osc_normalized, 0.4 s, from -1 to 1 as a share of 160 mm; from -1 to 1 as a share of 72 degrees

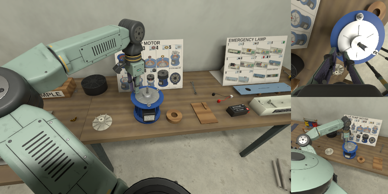R 664 165 150, 0 0 -100, -70 -71 0, 18. Base. Camera 237 18 514, 71 16 -68, 22 -98 0

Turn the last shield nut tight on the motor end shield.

[0.000, 0.004, -0.003, 0.001, 0.000, -0.283, 1.00, 0.000, 0.000, 0.000]
